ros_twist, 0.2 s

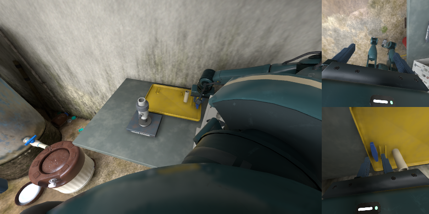R 305 -588 842, 18 -29 -94, 84 54 0, 32. L 313 163 1096, 0 0 -100, 0 -100 0, 110. Base. Head -45 46. Camera 86 -57 1335, 49 -49 -72, -71 -71 0

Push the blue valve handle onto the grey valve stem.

right_twist: {linear: {x: 0.009, y: -0.024, z: -0.075}, angular: {x: 0.00, y: 0.00, z: 0.00}}
right_gripper: {position: 0.032}
left_twist: {linear: {x: 0.000, y: 0.000, z: 0.000}, angular: {x: 0.00, y: 0.00, z: 0.00}}
left_gripper: {position: 0.110}
cmd_vel: {linear: {x: 0.000, y: 0.000}, angular: {z: 0.00}}
head: {pan: 0.00, tilt: 0.00}
